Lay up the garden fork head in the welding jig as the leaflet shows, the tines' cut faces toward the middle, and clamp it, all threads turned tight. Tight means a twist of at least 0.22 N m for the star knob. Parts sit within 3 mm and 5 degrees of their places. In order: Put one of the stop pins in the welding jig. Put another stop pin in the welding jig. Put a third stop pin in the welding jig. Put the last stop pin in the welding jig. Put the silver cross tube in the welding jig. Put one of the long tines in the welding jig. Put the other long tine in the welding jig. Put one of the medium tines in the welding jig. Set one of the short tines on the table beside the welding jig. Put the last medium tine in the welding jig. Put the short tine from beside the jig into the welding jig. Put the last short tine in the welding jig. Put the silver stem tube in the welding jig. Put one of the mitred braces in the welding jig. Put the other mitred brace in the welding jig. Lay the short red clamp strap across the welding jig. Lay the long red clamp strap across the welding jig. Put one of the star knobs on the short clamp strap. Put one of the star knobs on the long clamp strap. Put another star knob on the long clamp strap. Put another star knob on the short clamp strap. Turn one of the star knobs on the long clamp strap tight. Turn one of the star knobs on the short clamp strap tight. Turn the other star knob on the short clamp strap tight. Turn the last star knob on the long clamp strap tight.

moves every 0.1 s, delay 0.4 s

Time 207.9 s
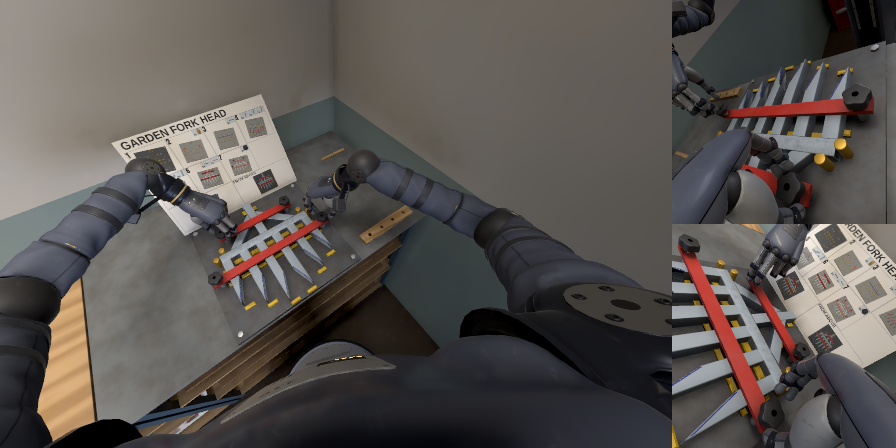C556 R489635352501600500405501531039t515520625i524573626m507574625r490540566l479539560e583598312 L415640338499600500400499509038t516481624i524428626m507428626r490458558l478459552e383584269 E486556

L501501499501457499500e493503477
L502501499500459500500r500501503e503519480
L502500500500457500500r500500502l500500502e516538483
R501500500 L501500501501454500500r500500502e527548488
L499500500501466500500e523536494
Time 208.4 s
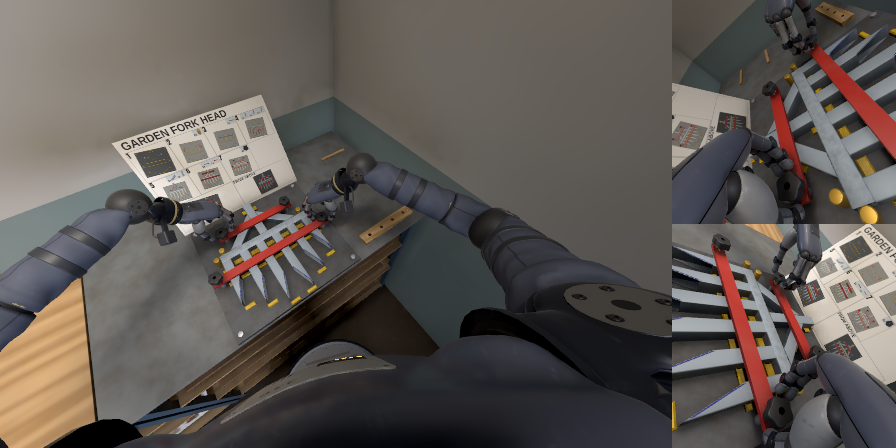C556 R488641353500600500402500518039t515520625i524573626m507574625r490540566l479539560e581599313 L414641338499600500434499425038t515480624i524426626m507426626r490459563l478460557e372584248 E486556

L499500499500485500500
hold
Ll501501500
L500501500
hold
